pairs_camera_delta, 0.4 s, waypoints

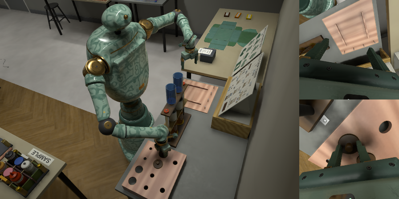R 84 327 1290, 11 69 72, 53 57 -63, 38. L 287 -252 1509, 11 69 72, 89 -40 24, 100. Base. Camera 1234, -11 -69 -72

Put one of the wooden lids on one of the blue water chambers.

R: position x=-1 y=-1 z=+0 grip=-38 | base forward=+0 left=+0 turn_left=+0.0
